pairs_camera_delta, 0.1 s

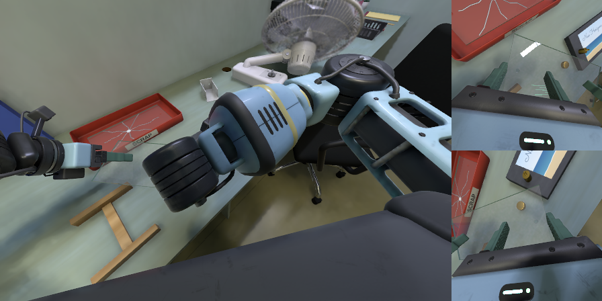R -82 38 394, -13 5 99, 97 22 12, 77. L -298 21 404, 25 8 96, 97 -6 -25, 76. Base. Camera 1186, 0 -59 -81

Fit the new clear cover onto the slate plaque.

R: position x=-7 y=-1 z=-1 rotation rx=+0.2 ry=-1.7 rz=+0.5 grip=-2 | L: position x=+8 y=+1 z=-1 rotation rx=-0.1 ry=+1.9 rz=-0.2 grip=-2 | base forward=+25 left=-31 turn_left=+2.5
